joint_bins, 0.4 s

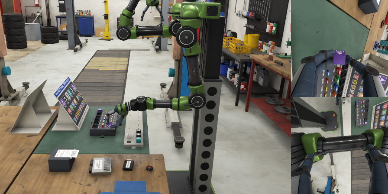R joints 0 78 130 0 112 0, 258 -223 1500, 0 0 -100, 100 0 0, 126, tips 0 -75 146, 12 74 147, -12 74 147. L joints -11 -19 106 -71 -21 -110, 527 204 893, 63 13 -76, 76 7 64, 23, tips 0 20 144, 12 -20 146, -12 -20 147. Torso joints 701. Base. Camera 358 1816 1647, -3 -94 -33, -100 2 2

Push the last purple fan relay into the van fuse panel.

128 128 128 128 128 128 255 128 128 128 128 128 128 128 128 128 109 142 132 160 63 124 16 128 128 128 128 128 128 128 128 127 128 128 128 128
